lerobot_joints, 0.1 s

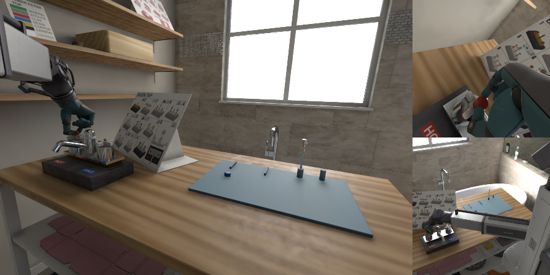R joints -53 88 172 -15 -55 30, 527 589 117, -4 1 -100, 88 48 -3, 3, tips 18 31 104, 18 64 105, 7 32 74, -8 29 67, -18 31 59. Torso joints 705. Base. Camera 201 -141 273, 83 52 -22, 54 -84 3
{"j1.pos": -52.6, "j2.pos": 87.9, "j3.pos": 171.8, "j4.pos": -15.0, "j5.pos": -55.3, "j6.pos": 29.7, "grip.pos": 3, "thumb_x.pos": 17.7, "thumb_y.pos": 30.6, "thumb_z.pos": 104.0, "index_x.pos": 17.9, "index_y.pos": 64.2, "index_z.pos": 105.1, "middle_x.pos": 7.0, "middle_y.pos": 32.5, "middle_z.pos": 74.2, "ring_x.pos": -8.3, "ring_y.pos": 29.3, "ring_z.pos": 67.2, "little_x.pos": -17.6, "little_y.pos": 31.1, "little_z.pos": 59.1, "t1.pos": 705.1, "forward.pos": 0.0, "left.pos": 0.0, "turn_left.pos": 0.0}

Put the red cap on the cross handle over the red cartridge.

{"j1.pos": -52.6, "j2.pos": 87.9, "j3.pos": 171.8, "j4.pos": -15.0, "j5.pos": -55.3, "j6.pos": 29.7, "grip.pos": 6, "thumb_x.pos": 17.7, "thumb_y.pos": 27.6, "thumb_z.pos": 104.6, "index_x.pos": 17.9, "index_y.pos": 66.1, "index_z.pos": 105.4, "middle_x.pos": 6.9, "middle_y.pos": 32.4, "middle_z.pos": 74.8, "ring_x.pos": -8.4, "ring_y.pos": 29.4, "ring_z.pos": 66.6, "little_x.pos": -17.9, "little_y.pos": 31.2, "little_z.pos": 59.3, "t1.pos": 705.1, "forward.pos": 0.0, "left.pos": 0.0, "turn_left.pos": 0.0}
